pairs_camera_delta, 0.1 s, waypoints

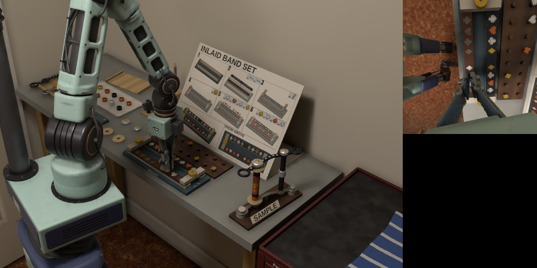R -100 90 1722, 0 83 56, 53 -47 70, 5. Base. Camera 1093, 0 -83 -56

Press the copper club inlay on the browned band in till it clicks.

position x=+0 y=+10 z=+7 rotation rx=+0.2 ry=+0.2 rz=+0.2 grip=+2 | base forward=+0 left=-1 turn_left=+0.0
